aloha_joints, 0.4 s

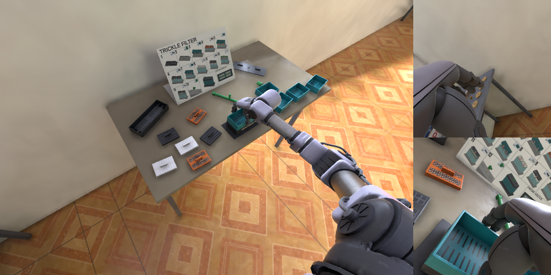R joints 5 46 82 42 -53 7, 494 -591 851, 0 -1 -100, 98 -18 0, 77, tips 15 0 124, 25 92 125, 5 92 125, -12 43 56, -28 40 51. L joints 9 26 129 0 -86 23, 502 408 1070, 29 21 -93, -91 -25 -34, 96, tips 15 12 123, 26 -105 124, 5 -106 125, -16 -106 122, -40 -102 103. Torso joints 477. Base. Head -46 57. Camera 209 -50 1577, 38 -39 -84, -72 -70 0
[0.160, 0.452, 2.251, -0.001, -1.503, 0.398, 1.00, 0.015, 0.012, 0.123, 0.026, -0.105, 0.124, 0.005, -0.106, 0.125, -0.016, -0.106, 0.122, -0.040, -0.102, 0.103, 0.082, 0.809, 1.439, 0.730, -0.919, 0.115, 0.80, 0.015, 0.000, 0.124, 0.025, 0.092, 0.125, 0.005, 0.092, 0.125, -0.012, 0.043, 0.056, -0.028, 0.040, 0.051, 0.477, 0.000, 0.000, 0.000, -0.801, 1.000]

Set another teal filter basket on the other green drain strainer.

[0.160, 0.450, 2.251, -0.002, -1.503, 0.397, 1.00, 0.015, 0.012, 0.123, 0.026, -0.105, 0.124, 0.005, -0.106, 0.125, -0.016, -0.106, 0.122, -0.040, -0.102, 0.103, 0.077, 0.826, 1.460, 0.738, -0.932, 0.131, 0.98, 0.015, -0.008, 0.125, 0.026, 0.100, 0.125, 0.005, 0.102, 0.125, -0.012, 0.041, 0.061, -0.028, 0.038, 0.055, 0.477, 0.000, 0.000, 0.000, -0.800, 1.001]
